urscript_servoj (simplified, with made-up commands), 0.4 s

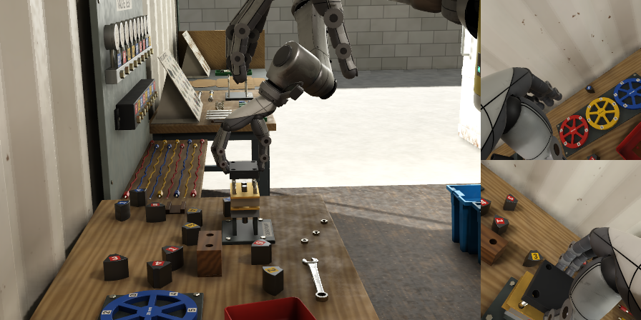R joints 84 68 -119 133 20 -59 113, 551 -219 1001, 0 0 -100, 100 1 0, 53, tips 13 15 134, 25 84 135, 7 85 135, -12 85 131. L joints 85 102 -67 122 -92 67 -136, 499 342 1266, 0 0 -100, -100 0 0, 104, tips 9 10 133, 25 -112 135, 6 -113 135, -11 -113 131. Torso joints 833. Base. Camera 571 1071 1349, -1 -97 -25, -100 2 -2
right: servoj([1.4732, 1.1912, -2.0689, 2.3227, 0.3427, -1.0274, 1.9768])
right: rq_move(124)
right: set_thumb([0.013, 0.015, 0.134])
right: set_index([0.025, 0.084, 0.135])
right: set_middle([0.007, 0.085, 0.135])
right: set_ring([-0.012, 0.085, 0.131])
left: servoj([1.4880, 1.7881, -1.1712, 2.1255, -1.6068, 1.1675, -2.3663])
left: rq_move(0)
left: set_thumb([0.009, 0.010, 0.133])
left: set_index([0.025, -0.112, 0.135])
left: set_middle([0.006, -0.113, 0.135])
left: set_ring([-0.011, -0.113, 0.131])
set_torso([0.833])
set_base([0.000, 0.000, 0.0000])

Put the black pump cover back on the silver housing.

right: servoj([1.4673, 1.1835, -2.0690, 2.3163, 0.3509, -1.0293, 1.9769])
right: rq_move(161)
right: set_thumb([0.016, 0.050, 0.126])
right: set_index([0.024, 0.065, 0.131])
right: set_middle([0.007, 0.075, 0.133])
right: set_ring([-0.011, 0.080, 0.130])
left: servoj([1.4875, 1.7893, -1.1714, 2.1263, -1.6067, 1.1664, -2.3665])
